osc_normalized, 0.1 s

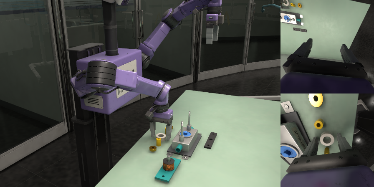R 361 -112 21, 0 0 -100, -100 -5 0, 63. L 475 242 393, 0 0 -100, 0 100 0, 94. Base. Camera 793 -1079 609, -45 82 -35, 88 47 -3

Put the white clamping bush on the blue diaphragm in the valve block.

[0.000, 0.000, 0.000, 0.000, 0.000, -0.006, 0.15, 0.000, 0.000, 0.000, 0.000, 0.000, 0.000, -1.00, 0.000, 0.000, 0.000]
